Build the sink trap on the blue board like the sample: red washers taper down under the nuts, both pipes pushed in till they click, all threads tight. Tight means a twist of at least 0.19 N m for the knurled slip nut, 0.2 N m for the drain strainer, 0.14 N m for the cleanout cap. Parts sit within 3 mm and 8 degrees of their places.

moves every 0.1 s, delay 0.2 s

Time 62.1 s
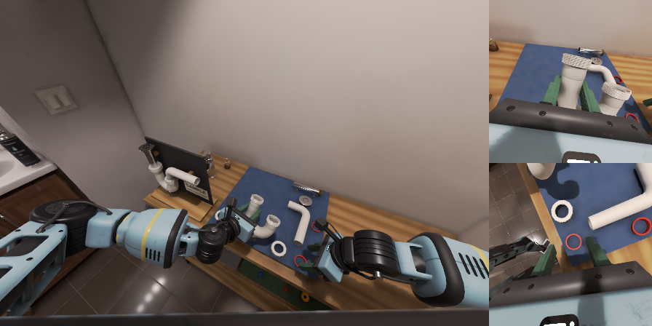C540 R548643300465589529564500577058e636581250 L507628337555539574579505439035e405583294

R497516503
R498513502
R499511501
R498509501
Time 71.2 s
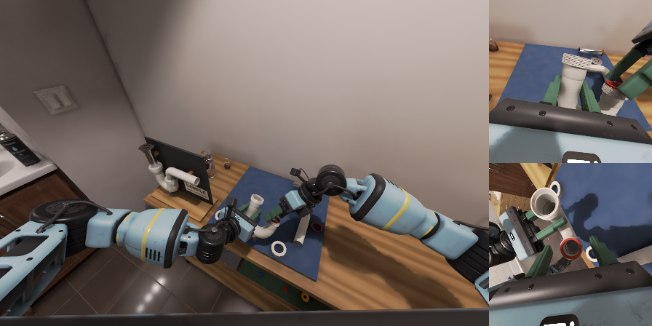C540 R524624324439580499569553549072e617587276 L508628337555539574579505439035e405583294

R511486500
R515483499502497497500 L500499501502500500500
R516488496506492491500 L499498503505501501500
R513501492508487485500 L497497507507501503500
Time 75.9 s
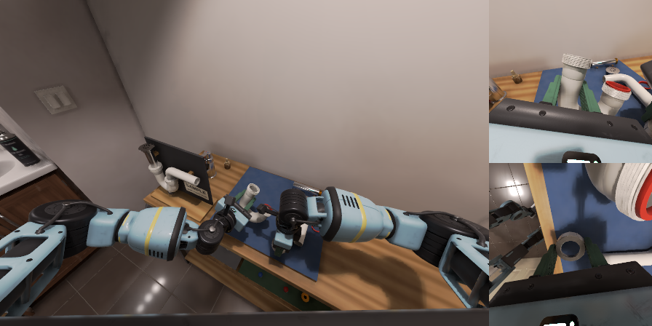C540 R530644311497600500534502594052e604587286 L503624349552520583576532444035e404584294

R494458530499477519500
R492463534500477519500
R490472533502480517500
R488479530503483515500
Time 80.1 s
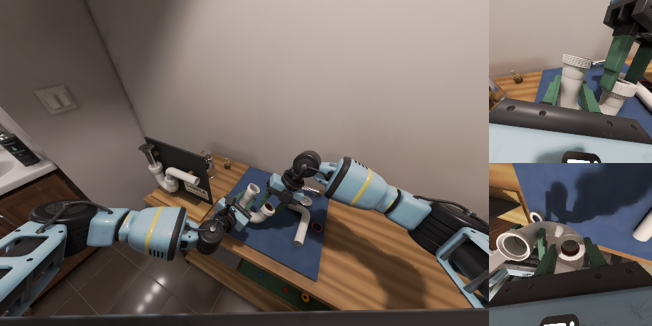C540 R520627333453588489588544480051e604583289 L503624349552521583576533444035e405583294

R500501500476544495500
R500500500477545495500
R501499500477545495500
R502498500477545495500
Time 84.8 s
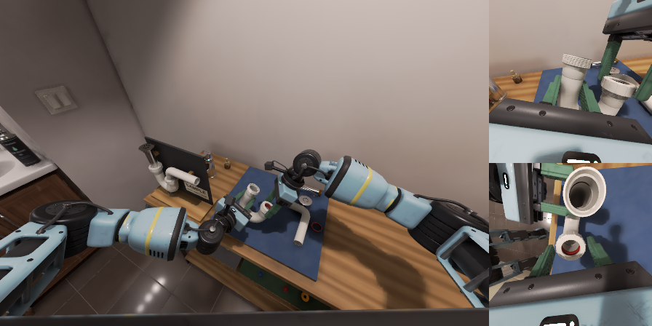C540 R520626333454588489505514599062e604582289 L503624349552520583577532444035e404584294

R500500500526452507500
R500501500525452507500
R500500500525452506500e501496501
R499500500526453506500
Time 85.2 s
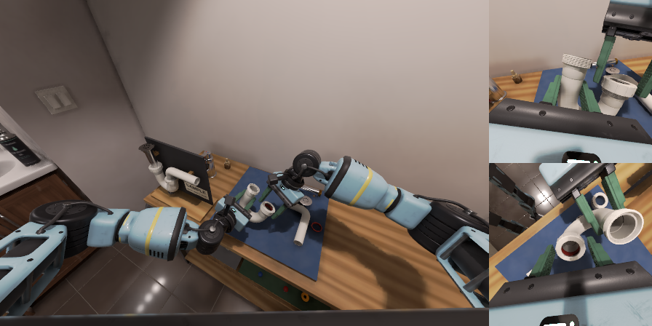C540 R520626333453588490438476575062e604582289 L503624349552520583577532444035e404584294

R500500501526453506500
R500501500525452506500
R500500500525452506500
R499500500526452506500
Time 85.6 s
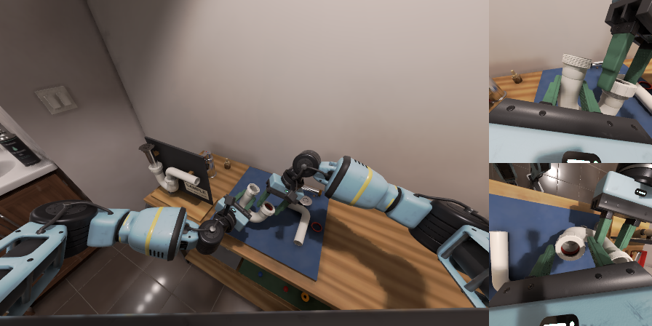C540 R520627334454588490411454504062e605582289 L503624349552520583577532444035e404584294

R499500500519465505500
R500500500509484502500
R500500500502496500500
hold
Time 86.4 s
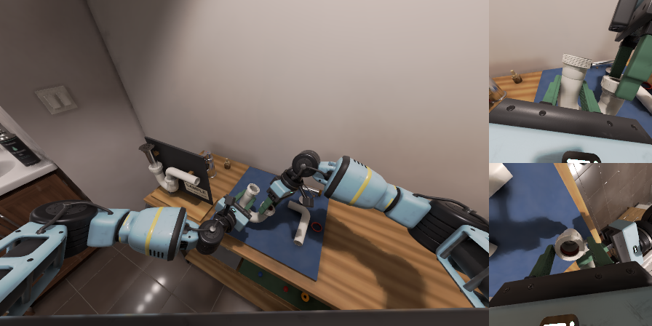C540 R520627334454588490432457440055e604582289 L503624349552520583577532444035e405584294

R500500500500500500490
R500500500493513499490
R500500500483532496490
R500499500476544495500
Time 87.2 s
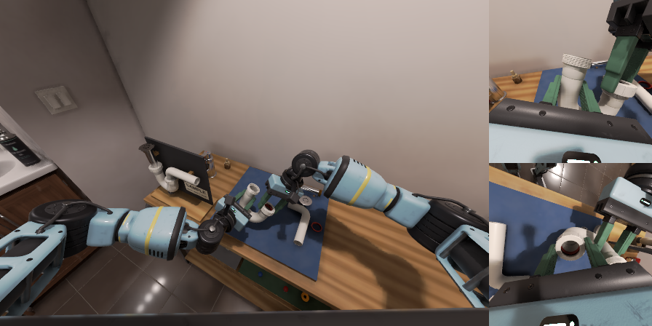C540 R520627334455589490411456512051e604582289 L503624349552520583576532444035e404584294

R499499501475549495500
R499499501475549496500
R499499500475549496500
R499499500476549496500
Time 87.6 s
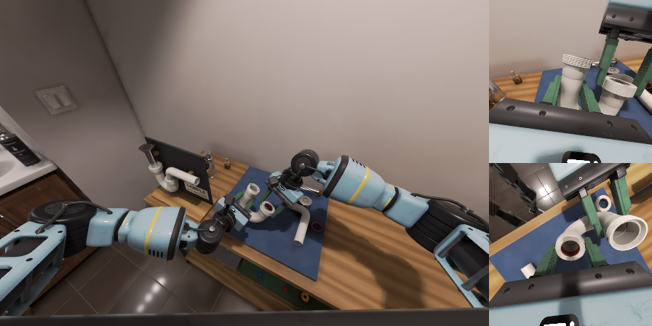C540 R520627334455589489443482580051e603582290 L503624349552520583576533444035e404584294

R499499501476549495500
R499499501476549495500e503498499
R499499501476549495500
R500499501476549494500
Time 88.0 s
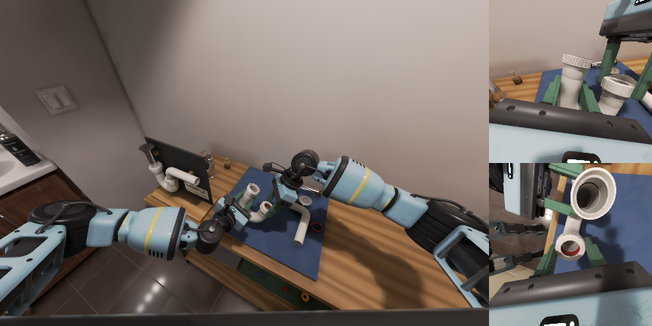C540 R520627333455588488512520597051e603583290 L503624349553519583576533444035e404584294

R500499501476549494500
R500499501476549494500
R500499501476548494500
R500499501476548494500
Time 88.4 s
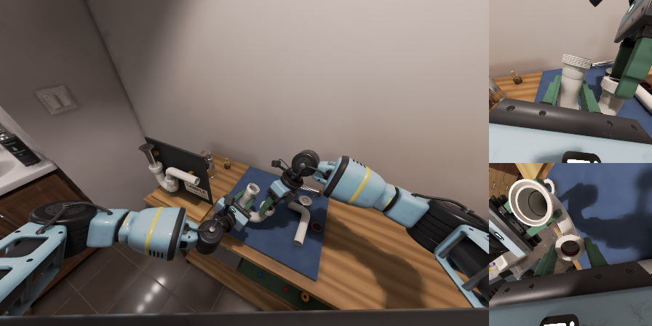C540 R520627334454588488573545552051e604582290 L503624349552519583576532444035e404584294

R500500501476549494500
R500500501475549494500
R500500501475549494500
R500499501475549494500
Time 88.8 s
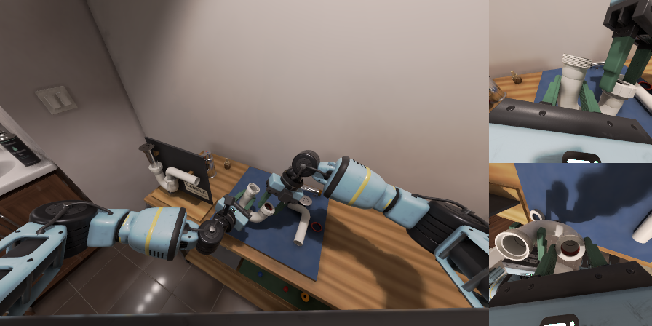C540 R520627333454588489587542474051e604582289 L503624349552519583577532444035e404584294

R500499500475548494500
R500500501475548494500
R500500501475549494500
R500500501476548494500
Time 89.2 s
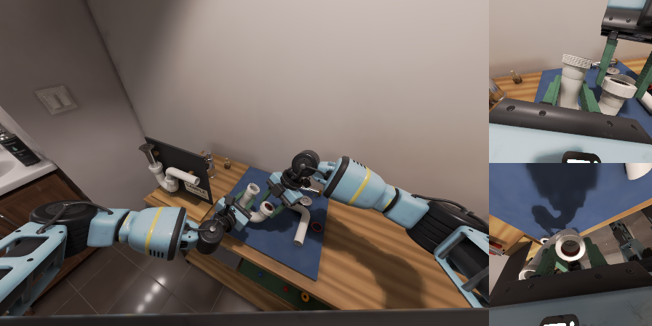C540 R520627333454588489545512412051e604583289 L503624349552520583576532444035e404584294

R500499500476548494500
R500499500482536496500
R500499501492517499500
hold
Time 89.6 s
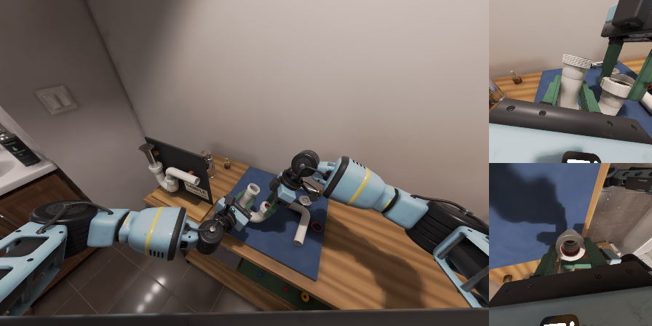C540 R520627333455588489477476406051e603583289 L503624349552520583576532444035e404584294

R500499501
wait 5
R500498500501501501511
hold
hold
R500499501
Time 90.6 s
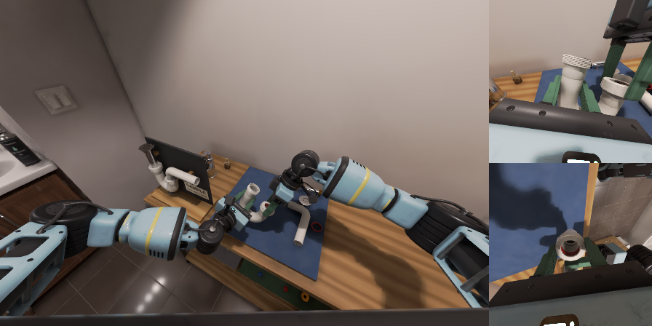C540 R520627334454588489470473409051e603583289 L503624349552520583576532444035e404584294

hold
hold
hold
R500501499500500500500
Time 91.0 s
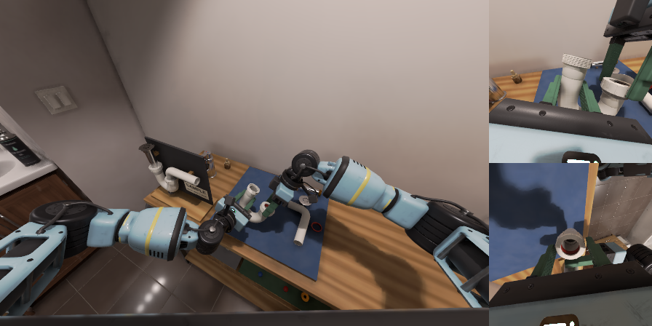C540 R520627334454588489470473409058e603583289 L503624349552520583576532444035e404584294

R500500500502495501500
R500500500511478503500
R500500500521461505500
R500500500525454506500
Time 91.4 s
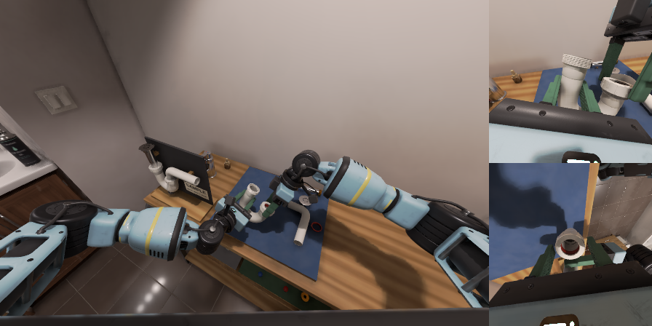C540 R520627334453588489472474407062e604583289 L503624349552520583577532444035e405584294

R500500500526452506500
R500500500526452506500
R500500500526452506500
R500500500526452506500
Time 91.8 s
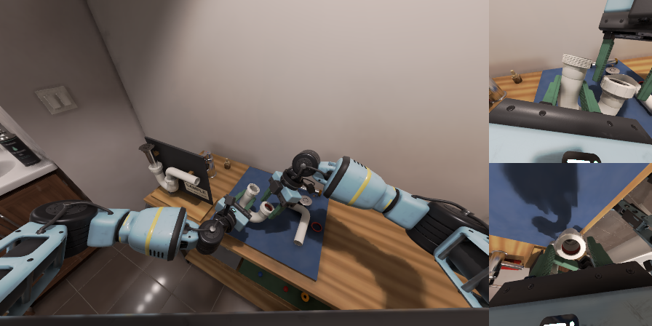C540 R520627334453588489527503404062e604583289 L503624349552520583577532444035e405584294

R500500500525452506500
R500500500525452506500
R500501500526452507500
R500501500526452507500
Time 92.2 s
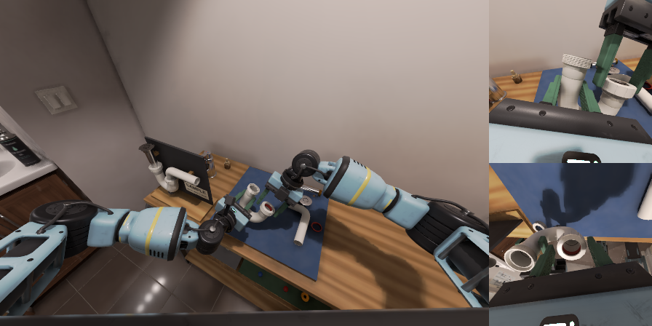C540 R520627334454588489584539462062e604583289 L503624349552520583577532444035e404584294

R500500500526452506500e502496501 L500500500
R500499500526452506500
R500500500525453506500
R500500500525453506500
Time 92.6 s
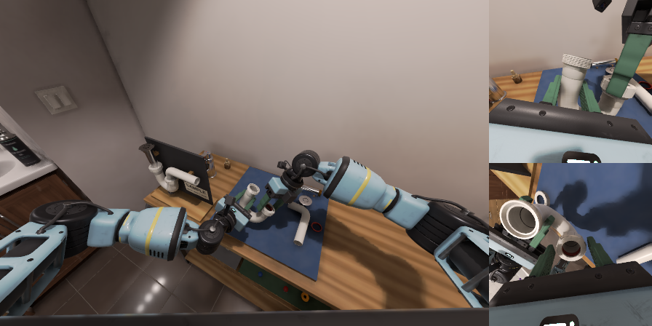C540 R520627334454588490578546542062e604582289 L503624349552520583577532444035e404584294

R500500500525452506500
R500500500526452506500
R500500500526452507500
R500500500525452507500
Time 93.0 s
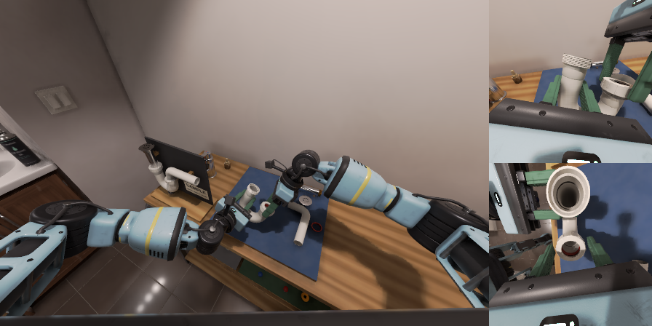C540 R520627334454588489523523595062e604582289 L503624349552520583577532444035e404584294

R500500500525452506500
R500500500525453506500
R500500500526452506500
R500500500526452506500
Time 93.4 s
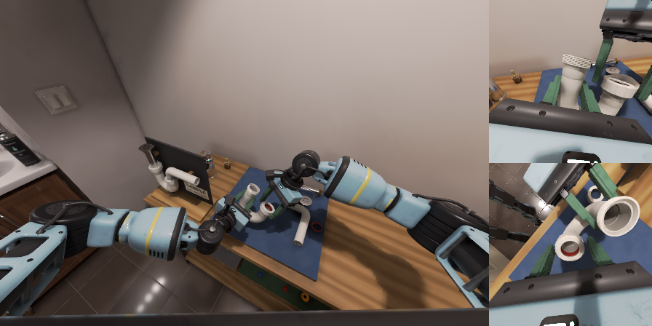C540 R520627334454588489453485587062e604582289 L503624349552520583577532444035e404584294

R500500500526452506500
R500500500525452506500
R500500500525452506500
R500500500525452506500
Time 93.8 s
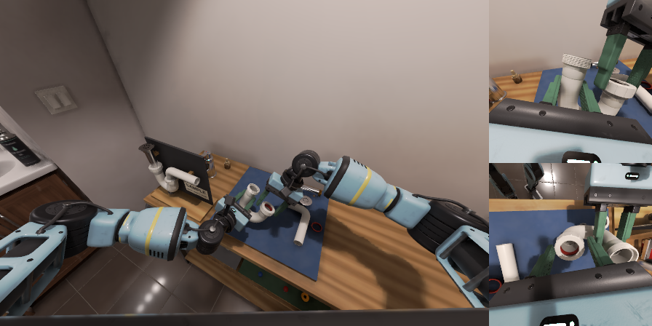C540 R520627334454588490413457523062e604582289 L503624349552520583577532444035e404584294

R500500500523457506500
R500500500514474504500
hold
R500500500501499500500
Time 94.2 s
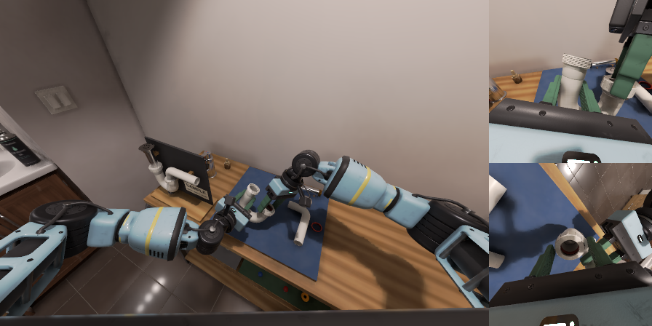C540 R520627334454588489423454455062e604582289 L503624349552520583577532444035e404584294

hold
R500500500500500500460
R500500500500500500460
R500500500500500500460
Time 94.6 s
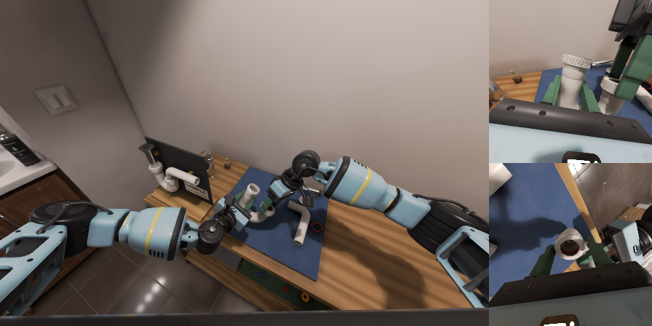C540 R520627334453588490432457440062e604582289 L503624349552520583577532444035e404584294

R500499499500500500490
R500499499497505499490
R500500500488522497490
R499500500479539495500
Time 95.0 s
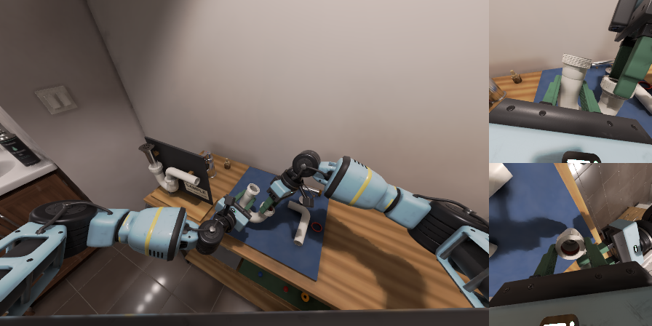C540 R520627334454588490432457440051e604582289 L503624349552520583576532444035e404584294

R500500500475546494500
R499499500474548494500
R499499500474548495500
R499499500475548495500e502498500
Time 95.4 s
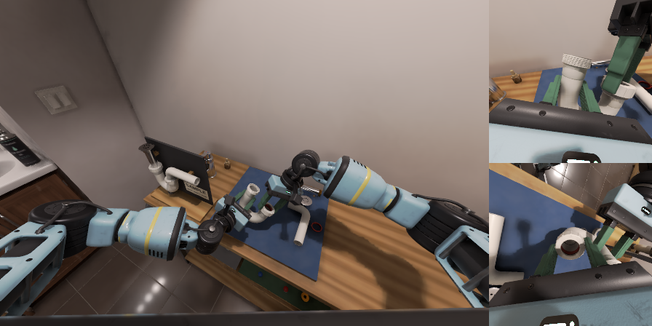C540 R520627334455588490411454502051e604582289 L503624349552521583576532444035e404584294

R499499500475548495500
R499499500475549495500
R499499500475549496500
R499499500476549496500
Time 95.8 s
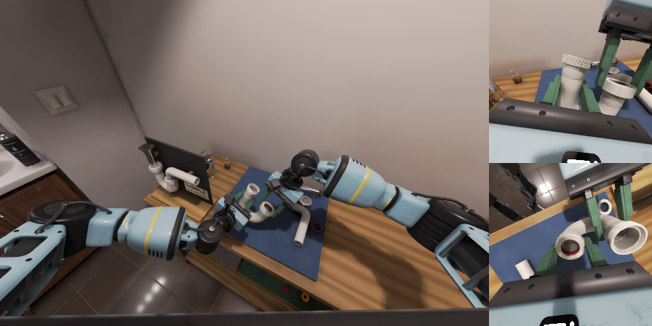C540 R520627334455589489437477574051e604582290 L503624349552520583576533444035e404583294

R499499500476549496500
R499499501476549495500
R499499501476549495500
R499499501476549495500
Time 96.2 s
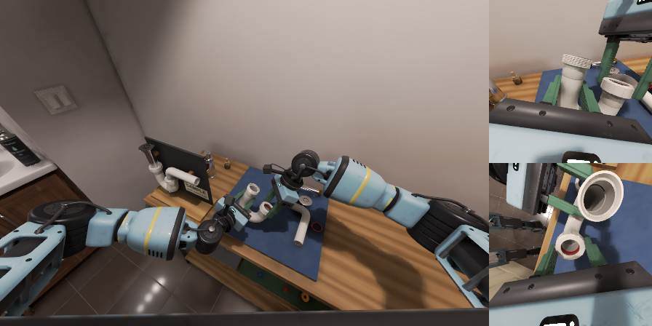C540 R520627333455588489494510599051e604582290 L503623349553520583576533444035e404584294

R499499501476549495500
R499499501476549494500
R499499501476549494500
R499500501476548494500
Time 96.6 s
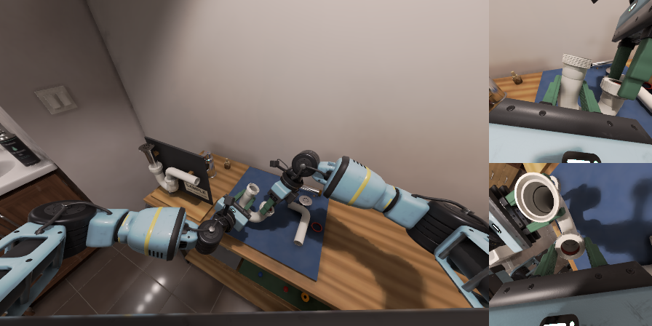C540 R520627333454588488567543560051e604583289 L503623349552519583576533444035e404584294

R500500501476548494500
R500500501475549494500
R500500501475549494500
R500500501475549494500
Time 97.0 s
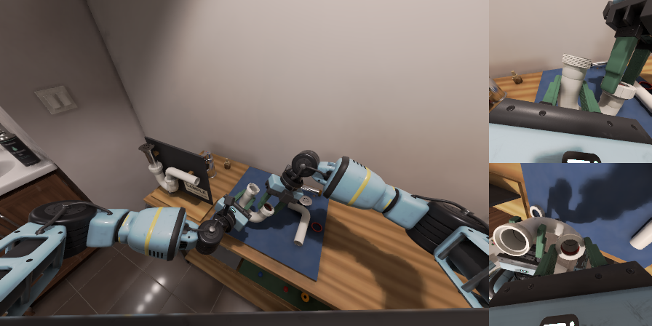C540 R520627333454588489588544484051e604583289 L503624349552519583576532444035e404584294

R500499501476548494500
R500499501476548494500e502497500
R500500501475548494500
R500500501475548494500
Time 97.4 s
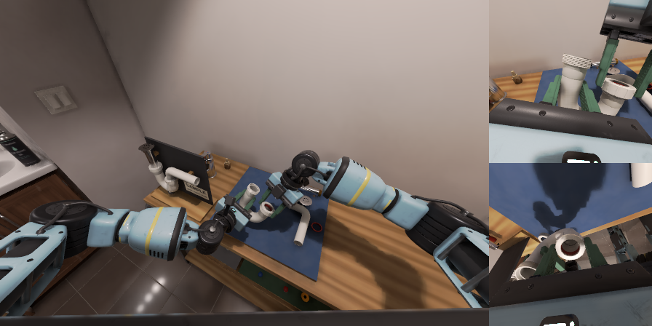C540 R520627333454588489553517417051e603583289 L503624349552520583576533444035e404584294

R500500501475549494500
R500499500478544495500
R500499500487527497500
hold
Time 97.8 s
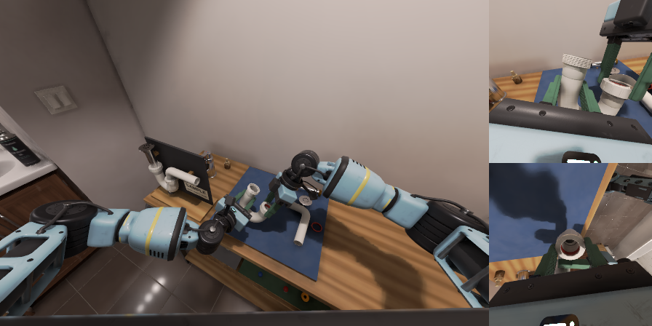C540 R520627333454588489493484402051e603583289 L503624349552520583576533444035e405584294

hold
R500500501501501501511
hold
hold
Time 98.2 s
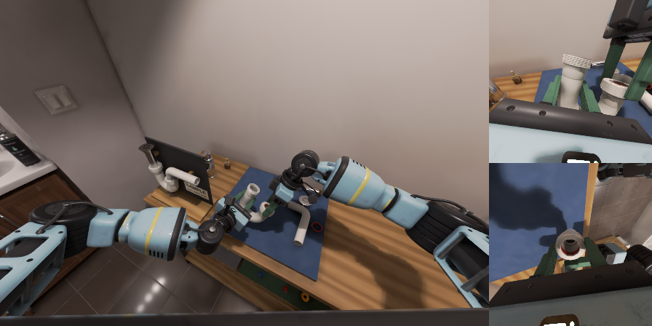C540 R520627333454588489470473409052e603583289 L503624349552520583576532444035e404584294

R500500499500500500500
hold
R500500500507487502500
R500500500517468504500
R500500500523456505500
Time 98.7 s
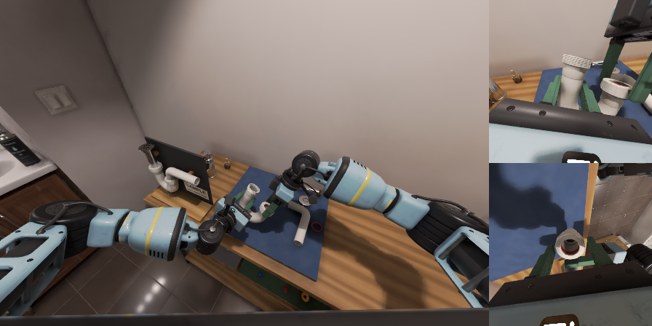C540 R520627334454588490469473409062e604583289 L503624349552520583577532444035e404584294

R500500500526452506500
R500500500526452507500
R500500500525453506500
R500500500525452506500
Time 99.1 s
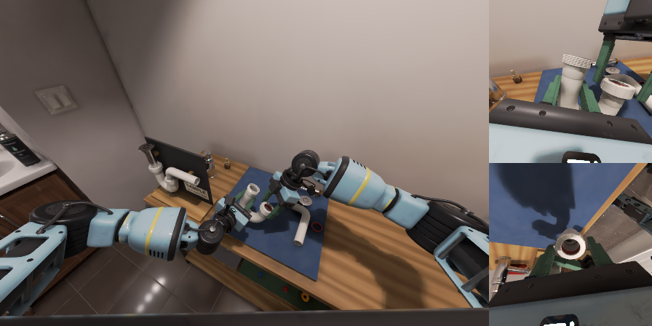C540 R520627334454588490527503404062e604583289 L503624349552520583577532444035e404584294

R500500500526452506500
R500500500526452506500
R500500500525453506500
R500500500525452507500
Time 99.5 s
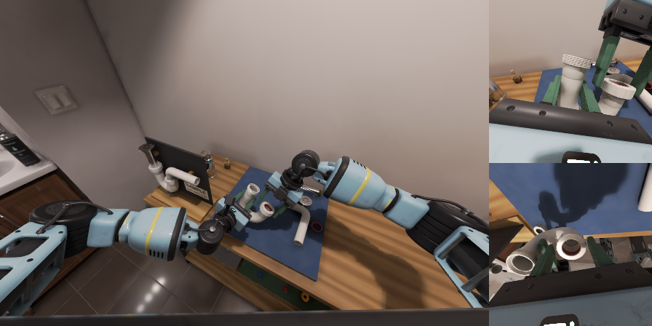C540 R520627334454588489580537453062e604583289 L503624349552520583577532444035e405584294

R500500500526452507500
R500501500526452506500
R500500500526452506500
R500500500525452506500
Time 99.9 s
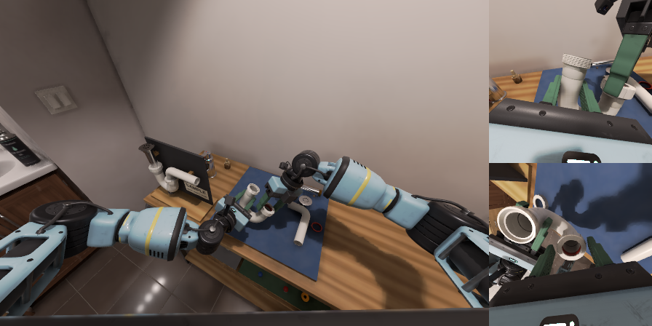C540 R520627334453588489582547532062e604583289 L503624349552520583577532444035e404584294

R500500500525453506500
R500500500526452506500
R500500500526452507500
R500500500525452507500
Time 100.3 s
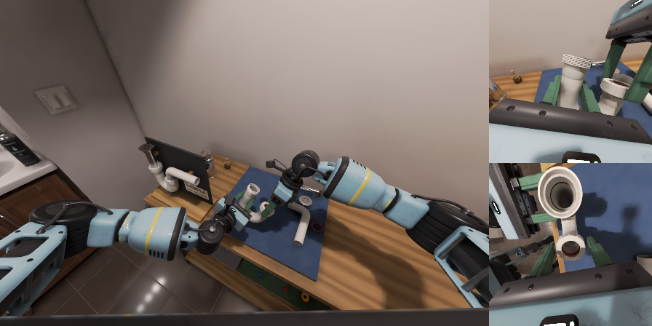C540 R520627334454588489532527591062e604583289 L503624349552520583577532444035e404584294

R500500500525452506500
R500500500526452506500e501496501
R500500500526452506500
R500499500525453506500
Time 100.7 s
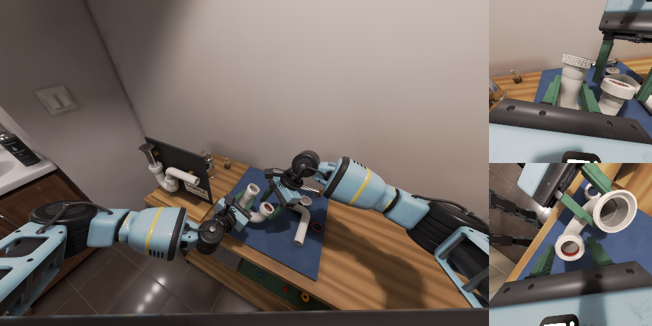C540 R520627334454588489460490591062e604583289 L503624349552520583577532444035e404584294

R500500500525452506500
R500500500526452506500
R500500500526452506500
R500500500525452506500
